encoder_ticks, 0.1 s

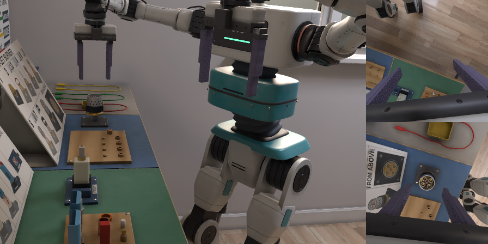R joints 104 72 -91 108 -82 100 150, 410 -369 1017, 0 0 -100, -92 39 0, 76. L joints 118 45 -93 97 112 -104 55, 439 221 1125, 0 0 -100, 0 100 0, 128. Torso joints 371. Base. Camera 1123 788 1323, -67 -68 -32, -73 68 8
3227,2866,1010,3278,1112,3184,3755,76,3390,2560,991,3156,3324,866,2671,128,371,0,0,2048

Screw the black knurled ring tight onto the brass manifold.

done
